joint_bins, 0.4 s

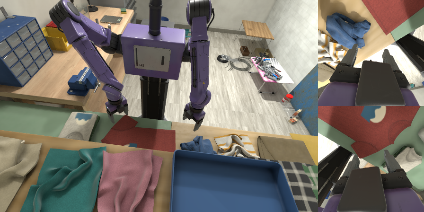R joints 143 21 32 123 -38 -52 24, 406 -132 964, 0 1 -100, 75 -66 -1, 75. L joints 159 -12 -5 130 34 -37 -61, 390 253 965, 0 1 -100, -75 -67 0, 75. Torso joints 774. Base. Camera 913 98 1686, -65 -3 -76, -11 99 6

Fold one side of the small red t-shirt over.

104 146 118 122 93 134 70 194 99 131 147 116 108 155 93 194 128 128 128 128
